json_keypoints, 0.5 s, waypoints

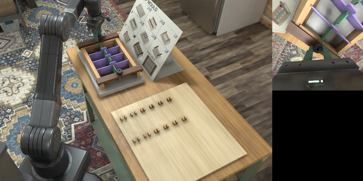R 754 57 102, 0 0 -100, -100 6 0, 32. Base. Camera -395 -523 1084, 63 20 -75, 30 -96 -1
{"arm": {"points": [753.7, 57.1, 222.4, 779.7, 55.3, 102.4, 728.0, 58.6, 102.3]}, "base": [0.0, 0.0, 0.000]}

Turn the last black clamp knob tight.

{"arm": {"points": [754.2, 56.8, 222.1, 770.1, 42.7, 102.1, 738.5, 70.7, 102.1]}, "base": [-0.1, -0.1, 0.000]}
